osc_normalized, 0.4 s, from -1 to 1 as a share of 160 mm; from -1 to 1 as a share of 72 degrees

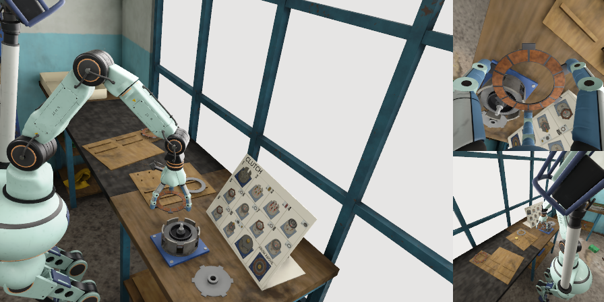R 366 -275 115, -1 1 -100, 100 3 -1, 133, tips 0 -75 148, 65 36 148, -65 37 148. Base. Camera -160 -1184 922, 56 68 -48, 81 -57 15

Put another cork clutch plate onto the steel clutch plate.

[-0.082, -0.561, 0.015, -0.001, 0.000, -0.007, -0.66, 0.000, 0.000, 0.000, 0.000, 0.000, 0.000, 0.000, 0.000, 0.000, 0.000, 0.000, 0.000]
